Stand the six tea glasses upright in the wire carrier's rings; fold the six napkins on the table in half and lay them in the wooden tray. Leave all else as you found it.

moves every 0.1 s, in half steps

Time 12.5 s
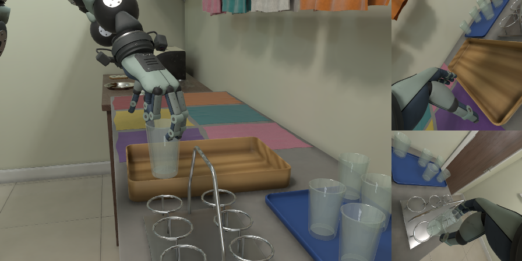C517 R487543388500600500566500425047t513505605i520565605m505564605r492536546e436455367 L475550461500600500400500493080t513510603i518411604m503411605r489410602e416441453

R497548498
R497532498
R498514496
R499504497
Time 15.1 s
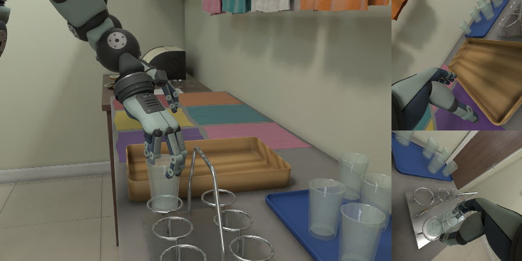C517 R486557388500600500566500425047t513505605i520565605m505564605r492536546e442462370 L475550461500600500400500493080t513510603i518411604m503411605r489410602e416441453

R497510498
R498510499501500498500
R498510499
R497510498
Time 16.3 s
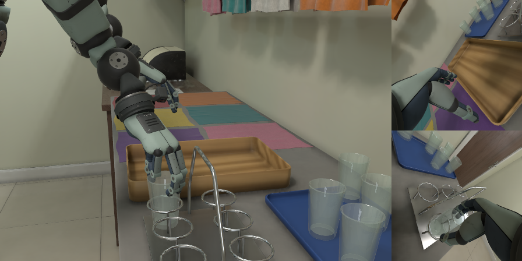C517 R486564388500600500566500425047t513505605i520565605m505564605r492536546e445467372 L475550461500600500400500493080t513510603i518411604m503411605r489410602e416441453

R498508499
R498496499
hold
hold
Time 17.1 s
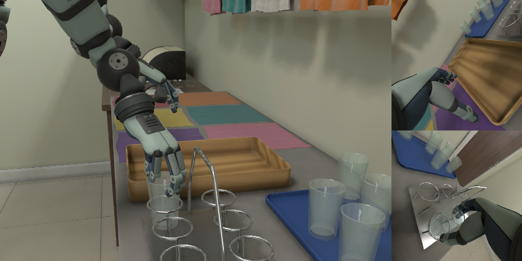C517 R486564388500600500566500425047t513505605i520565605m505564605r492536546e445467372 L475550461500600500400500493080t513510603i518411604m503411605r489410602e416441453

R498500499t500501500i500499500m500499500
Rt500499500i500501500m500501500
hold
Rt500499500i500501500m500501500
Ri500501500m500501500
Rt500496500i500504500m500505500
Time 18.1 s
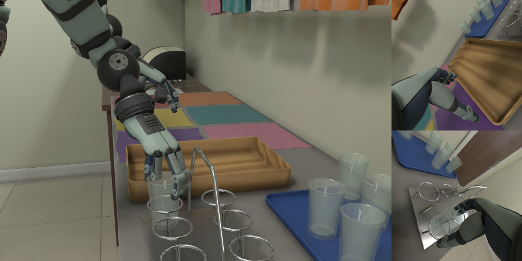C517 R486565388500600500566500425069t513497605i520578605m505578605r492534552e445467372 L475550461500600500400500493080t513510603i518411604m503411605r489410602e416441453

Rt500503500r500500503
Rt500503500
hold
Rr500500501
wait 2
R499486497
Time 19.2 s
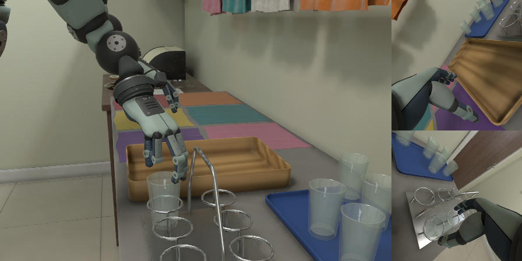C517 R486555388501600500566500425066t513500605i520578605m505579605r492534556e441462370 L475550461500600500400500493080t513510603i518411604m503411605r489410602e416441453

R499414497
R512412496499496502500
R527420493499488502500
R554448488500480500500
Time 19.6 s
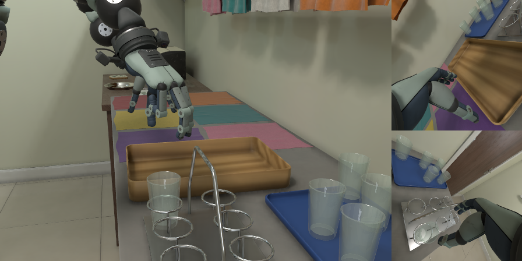C517 R489538388500600500569500428066t513500605i520578605m505579605r492534556e434453366 L475550461500600500400500493080t513510603i518411604m503411605r489410602e416441453

R577476486500472500500
R589492484500468500500
R590498482500466500500
R589504484500468500500
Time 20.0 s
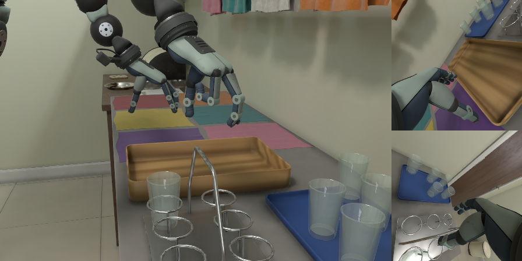C517 R507535385499600500584500445066t513500605i520578605m505579605r492534556e438455362 L475550461500600500400500493080t513510603i518411604m503411605r489410602e416441453

R587510488501470498500
R586518489501470498500
R586524489501470498500
R587530492501472498500
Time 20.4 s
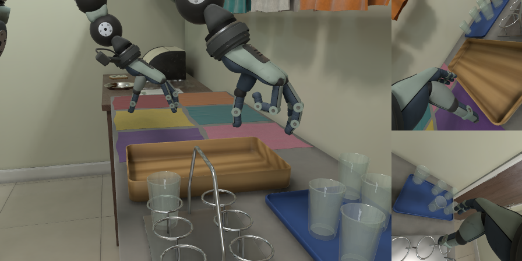C517 R527538383499600500594500465066t513500605i520578605m505579605r492534556e447463359 L475550461500600501400500493080t513510603i518411604m503411605r489410602e416441453

R584534493501474498500
R583536494500476500500
R579536494500476500500
R560542497501482498500
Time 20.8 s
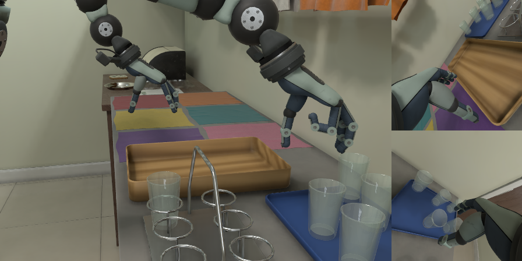C517 R545546382499600499599501483066t513500605i520578605m505579605r492534556e456478361 L475550461500600501400500493080t513510603i518411604m503411605r489410602e415441453

R539546498501488498500
R517542499501494498500
R503532499
R497516498
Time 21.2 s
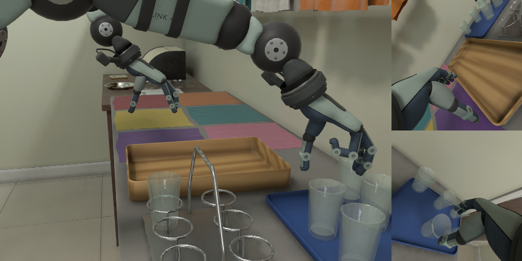C517 R551554381500600500599500489066t513500605i520578605m505579605r492534556e460489361 L475550461500600501400500493080t513510603i518411604m503411605r489410602e415441453

R497504498
hold
hold
R496508500t500498500i500502500m500502500
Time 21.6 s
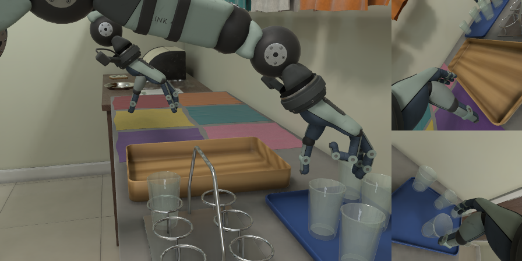C517 R551555381500600500599500489066t513500605i520578605m505579605r492534556e460489361 L475550461500600501400500493080t513510603i518411604m503411605r489410602e415441453

R496518500t500497500i500503500m500503500
R497530498
R497536498
R497532498
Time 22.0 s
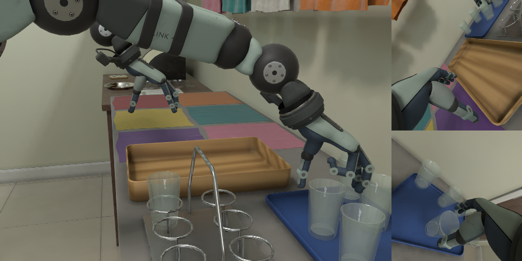C517 R551562382500600500599500489071t513497605i520581605m505581605r492534556e461493361 L475550461500600501400500493080t513510603i518411604m503411605r489410602e415441453

R497522498
R497510498
hold
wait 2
Rt500503500i500497500m500497500
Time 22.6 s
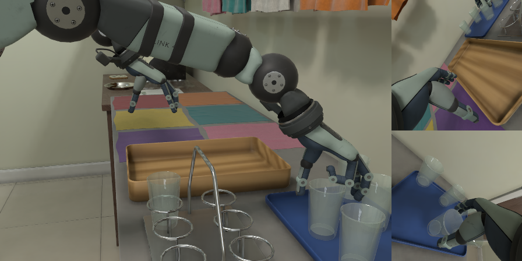C517 R551564382500600500599500489071t513497605i520581605m505581605r492534556e461494361 L475550461500600501400500493080t513510603i518411604m503411605r489410602e415441453

Rt500505500i500495500m500495500
Rm500495500
Rt500504500i500495500m500495500
Rt500504500i500495500m500495500
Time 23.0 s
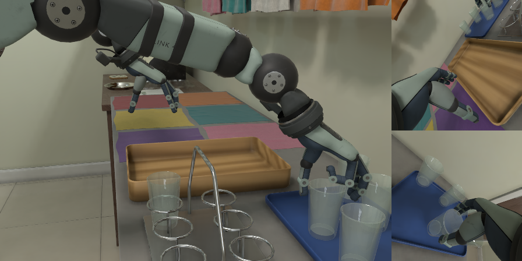C517 R551564382500600500599500489060t513503605i520575605m505575605r492534556e461494361 L475550461500600501400500493080t513510603i518411604m503411605r489410602e415441453

Rt500504500i500495500m500495500
Rt500504500i500495500m500495500
Rt500504500i500495500m500495500
Rt500504500i500495500m500495500
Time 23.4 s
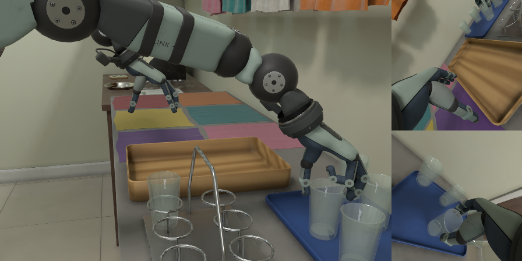C517 R551564382500600500599500489051t513506605i520569605m505569605r492534556e461494361 L475550461500600501400500493080t513510603i518411604m503411605r489410602e415441453

Rt500499500i499500500m500495500
Rt500502500i499499500m500499500
Rt500509500i499497500m500498500r500500499
Rt500515499i500494499m500496499r500500497
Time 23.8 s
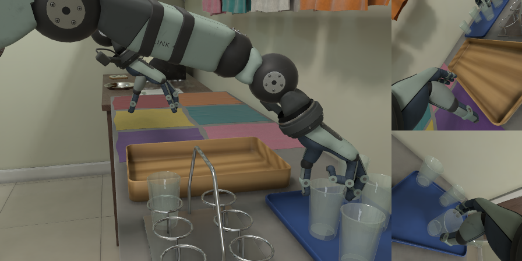C517 R551564382500600500599500489049t513507605i520569605m505568606r492534555e461494361 L475550461500600501400500493080t513510603i518411604m503411605r489410602e415441453

Rt500516498i500493499m500494498
Rt501516498i500492499m500492498
Ri499491499r500500498
Rt501515499r500500498
Rr500500498
hold
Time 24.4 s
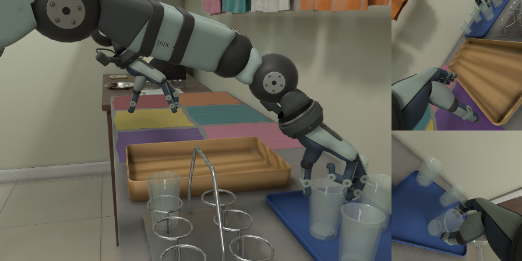C517 R551565382500600500599500489048t513508604i520568605m505568605r492534551e461495361 L475550461500600501400500493080t513510603i518411604m503411605r489410602e415441453

R497490498r500500498
R497478498
R494460499
R492444498r500501498
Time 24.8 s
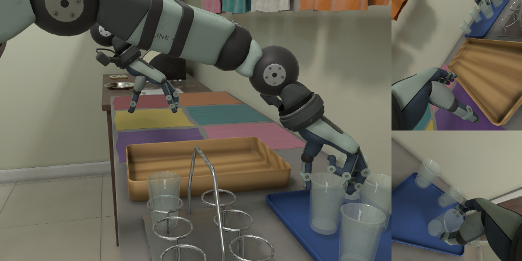C517 R551561382500600500599500489048t513507605i520568605m505568605r492534549e461492361 L475550461500600501400500493080t513510603i518411604m503411605r489410602e415441453

R483428497500502500500
R466420494500508500500
R450416490500514500500
R439420489500516500500r500501499
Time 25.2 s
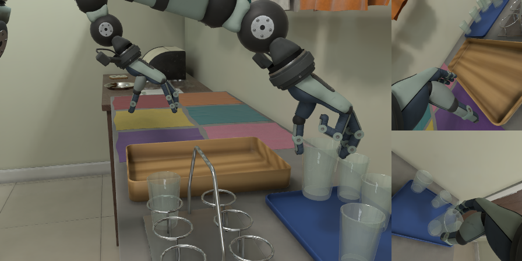C517 R545545381500600500599500483048t513507605i520568605m505568605r492535548e456476359 L475550461500600501400500493080t513510603i518411604m503411605r489410602e415441453

R434426490500518500500
R432428489500518500500
R429430490500520500500
R426436488502522501500e456446487
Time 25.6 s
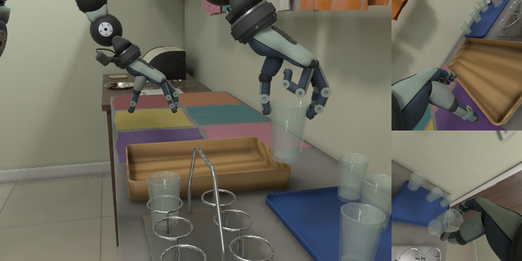C517 R531529379501600500595499470048t513507605i520568605m505568605r492536547e445460357 L475550461500600501400500493080t513510603i518411604m503411605r489410602e415441453

R418450485502524501500e456452485
R411464481499528502500e454456486
R408478479499530502500e457462490
R406490478501532503500e460466489
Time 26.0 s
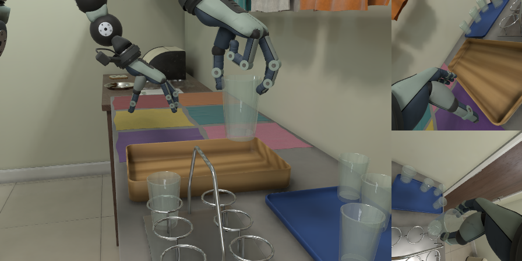C517 R515521375501600500589499455048t513507605i520568605m505568605r492536547e435449353 L475550461500600501400500493080t513510603i518411604m503411605r489410602e415441453

R405502475502534501500
R407508476500534500500
R421528480499532502500
R446556486499532502500
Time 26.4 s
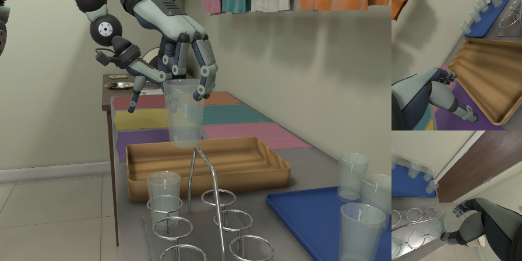C517 R496522371501600500576499435048t513507605i520568605m505568605r492536547e428444351 L475550461500600501400500493080t513510603i518411604m503411605r489410602e416441453

R471580494501526503500
R489592498500518500500
R497588498500510500500t502516499r500501500
R497576498
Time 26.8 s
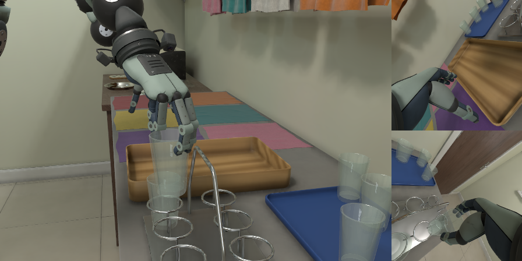C517 R490542369500600500563500422048t513507605i520568605m505568605r492536547e437451355 L475550461499600500400499493080t513510603i518411604m503411605r489410602e416441453

R497558498
R497542498500500500500
R498524499
R498510499
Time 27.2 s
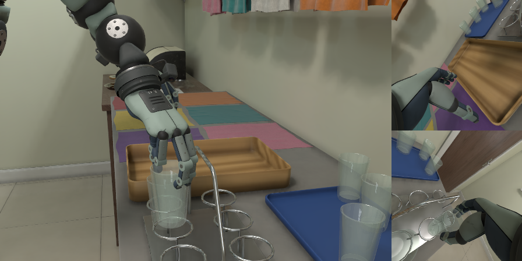C517 R490552369500600500563500422048t514507605i520568605m505567605r492537547e442456357 L475550461500600501400500493080t513510603i518411604m503411605r489410602e416441453

hold
hold
hold
R497500501
R498504503
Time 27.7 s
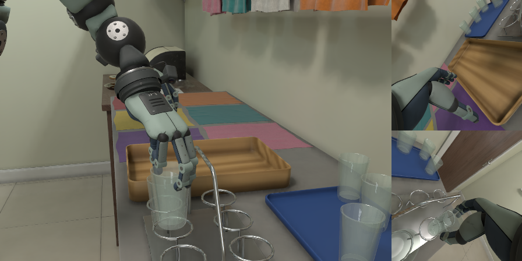C517 R490552369500600500563500422048t514507605i520568605m505567605r492537547e442456357 L475550461500600501400500493080t513510603i518411604m503411605r489410602e416441453

R500508504
R498508503
R498508503
R499510502
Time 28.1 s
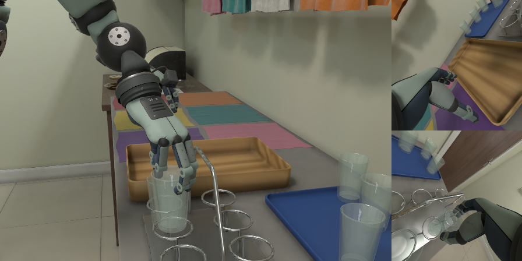C517 R490554370500600500563500422048t514507605i520568605m505567605r492537547e443458359 L475550461500600501400500493080t513510603i518411604m503411605r489410602e416441453

R498510499
R498510499
R498510499
R498510499t500516498
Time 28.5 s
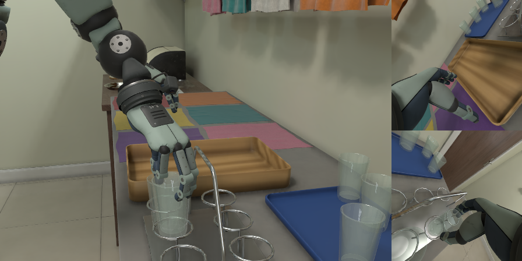C517 R490557371500600500563500422048t514507605i520568605m505567605r492537547e444459359 L475550461500600501400500493080t513510603i518411604m503411605r489410602e416441453

R498510499
R497510498
R497510498
R498510499
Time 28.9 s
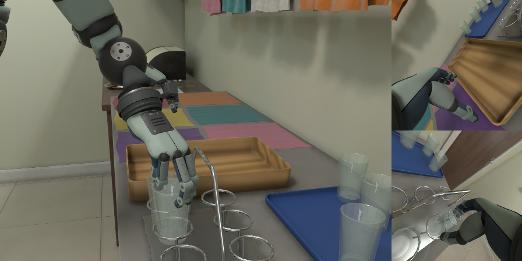C517 R490559370500600500563500422048t513508605i520568605m505568605r492537547e445461360 L475550461500600501400500493080t513510603i518411604m503411605r489410602e416441453

R498510499
R498508499
R498510499
R498510499
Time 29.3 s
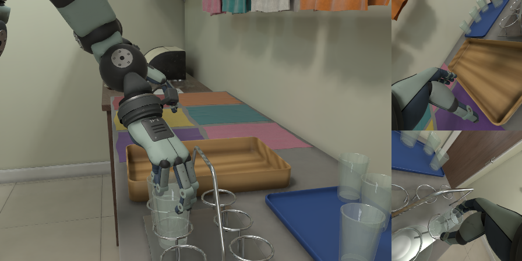C517 R490561371500600500563500422048t513508605i520568605m505568605r492537547e446462361 L475550461500600501400500493080t513510603i518411604m503411605r489410602e416441453

R497510498
R498510499
R498510499
R498510499
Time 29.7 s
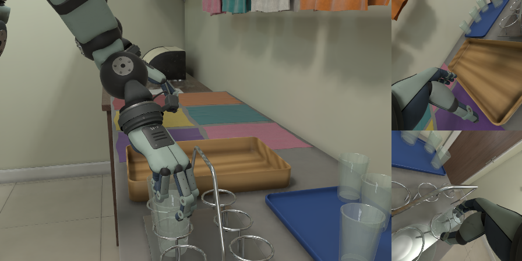C517 R490564371500600500563500422047t513508605i520568605m505568605r492537547e447464361 L475550461500600501400500493080t513510603i518411604m503411605r489410602e416441453

R497508498
R498498499
hold
hold
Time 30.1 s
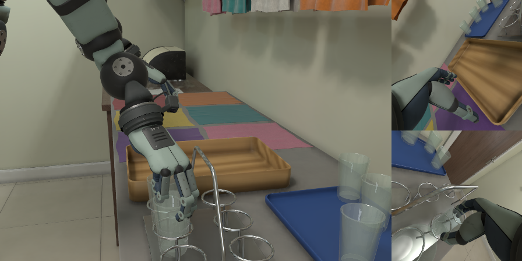C517 R491564371500600500563500422047t513507604i520568605m505567605r492537547e447464361 L475550461500600501400500493080t513510603i518411604m503411605r489410602e416441453

R497498498
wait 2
Rt500510500i499495500m500495500
Rt500502500i500499500m500499500
Rt500499500i500501500m500501500
R497500498
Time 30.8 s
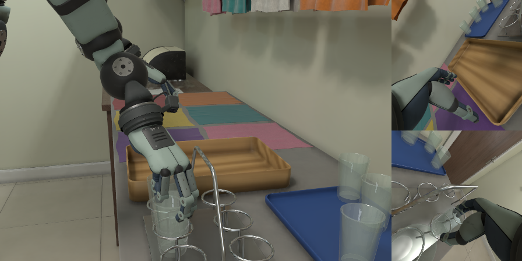C517 R490564371500600500563500422051t513506604i520569605m505569605r492537547e447464361 L475550461500600501400500493080t513510603i518411604m503411605r489410602e416441453

Ri500501500m500501500
Rt500499500i500501500m500501500
Rt500496500i500504500m500504500
Rt500493500i500508500m500508500r500499503
Ri500508500m500508500r500498505
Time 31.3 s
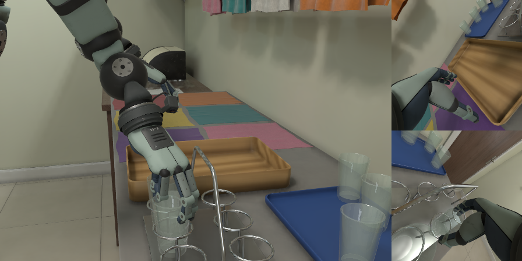C517 R490565370500600500563500422062t513501605i520575605m506575605r492536548e447464361 L475550461500600501400500493080t513510603i518411604m503411605r489410602e416441453

Rt499498500m500506500r500498505
Rr500499505
Rr500499504
hold
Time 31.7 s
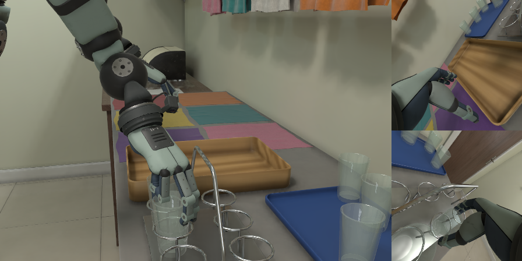C517 R490565370500600500563500422066t512500605i520578605m506579605r492534554e447464361 L475550461500600501400500493080t513510603i518411604m503411605r489410602e416441453

hold
R498486499
R498470499
R498452499
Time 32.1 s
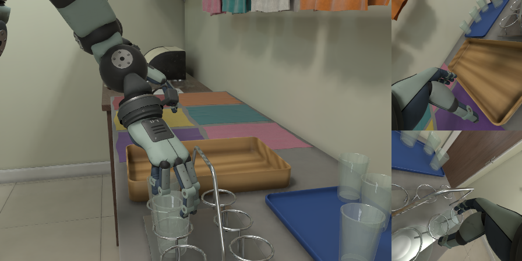C517 R490560371500600500563500422066t512500605i520578605m506579605r492534555e446462361 L475550461500600501400500493080t513510603i518411604m503411605r489410602e416441453

R498438499
R498422499
R501412498
R515410495500494500500
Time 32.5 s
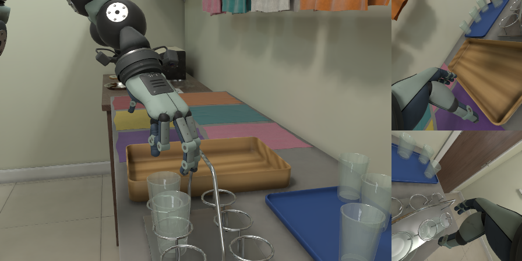C517 R491544371500600500563500423066t512500605i520578605m506579605r492534555e439453357 L475550461500600500400500493080t513510603i518411604m503411605r489410602e416441453

R531420491500486500500
R553450486500478500500
R574480482500470500500
R584496481500466500500
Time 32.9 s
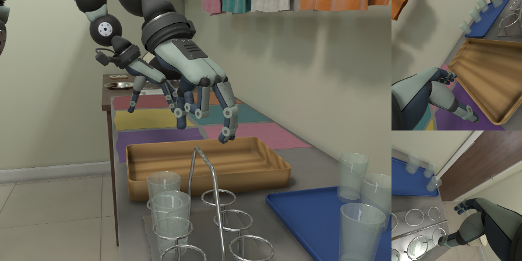C517 R504534368500600500576500435066t512500605i520578605m506579605r492534555e436450353 L475550461500600500400500493080t513510603i518411604m503411605r489410602e416441453

R584500481500466500500
R586502482501466498500
R588508483501466498500
R588516483500468500500
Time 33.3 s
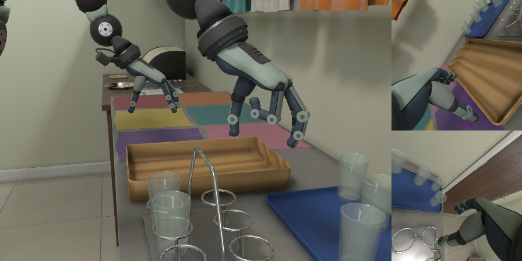C517 R524536365500600500590500456066t512500605i520578605m506579605r492534555e443456349 L475550461500600501400500493080t513510603i518411604m503411605r489410602e416441453

R588524486500470500500
R589530489501472498500
R586534489501474498500
R583534490501474498500
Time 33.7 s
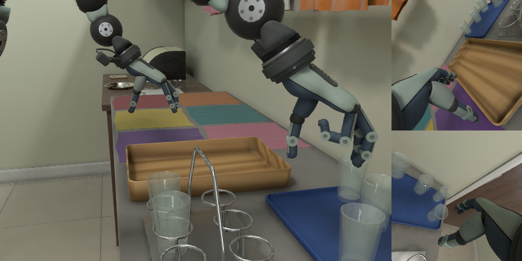C517 R543542362499600500597501476066t512500605i520578605m506579605r492534555e453468348 L475550461500600501400500493080t513510603i518411604m503411605r489410602e416441453

R581536491501474498500
R562542494501480498500
R542548497501488498500
R519542500501494498500
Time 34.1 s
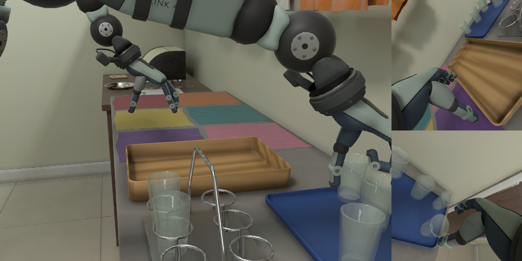C517 R556552361500600500599501488066t512500605i520578605m506579605r492534555e461485349 L475550461500600501400500493080t513510603i518411604m503411605r489410602e416441453

R504532500
R497516498
R496506500
hold
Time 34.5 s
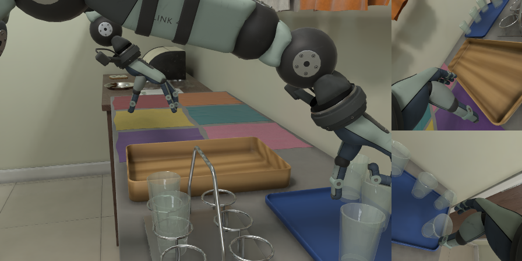C517 R556555361500600501599500489066t512500605i520578605m506579605r492534555e462489349 L475550461500600501400500493080t513510603i518411604m503411605r489410602e415441453

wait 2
R497498498
R497502498t500497500i500503500m500503500
R497510498
R497522498498500499500
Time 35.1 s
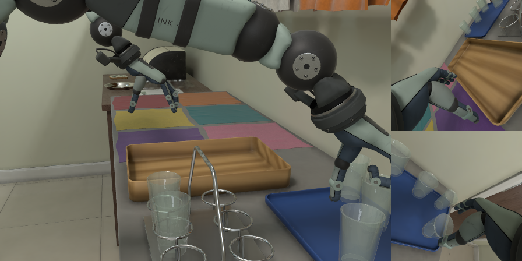C517 R556556361500600501599500489071t512498605i520581605m506581605r492534555e462489349 L475550461500600501400500493080t513510603i518411604m503411605r489410602e416441453

R497534498
R496536500
R497528498
R497516498
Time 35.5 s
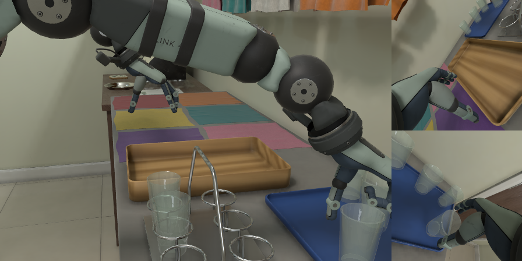C517 R556563361500600500599500489072t512497604i520581605m506581605r492534555e463493349 L475550461500600501400500493080t513510603i518411604m503411605r489410602e416441453

R497504498500500500500
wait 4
Rt500502500i500498500m500498500
Rt500505500i500495500m500495500
Ri500495500
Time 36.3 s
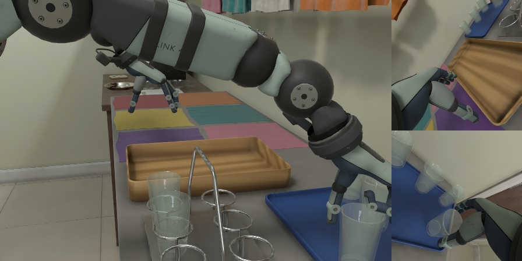C517 R556564361500600500599500489068t513499605i520579605m506579605r492534555e463494349 L475550461500600501400500493080t513510603i518411604m503411605r489410602e416441453

Rt500505500i500495500m500495500
Rt500505500i500495500m500495500
Rt500505500i500495500m500495500
Rt500505500i500495500m500495500
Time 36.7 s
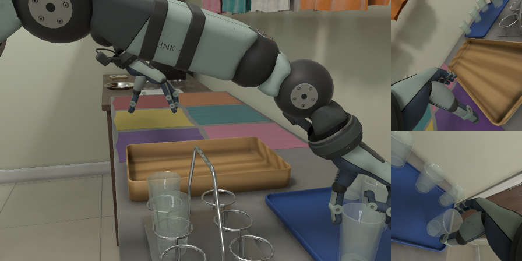C517 R556564361500600500599500489056t513505605i520572605m506573605r492534555e463494349 L475550461500600501400500493080t513510603i518411604m503411605r489410602e416441453

Rt500504500i500495500m500495500
Rt500501500i500495500m500495500
Rt500499500i499500500m500495500
Rt500501500i499500500m500499500
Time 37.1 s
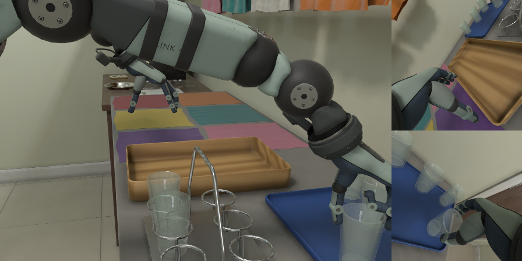C517 R556564361500600500599500489051t512505604i520569605m505568605r492534555e463494349 L475550461500600501400500493080t513510603i518411604m503411605r489410602e416441453

Rt500508500i500498500m500499500
Rt501514499i500494500m500496499r500500498
Rt501517499i500492500m500494499
Rt501515499m500493498r500500497
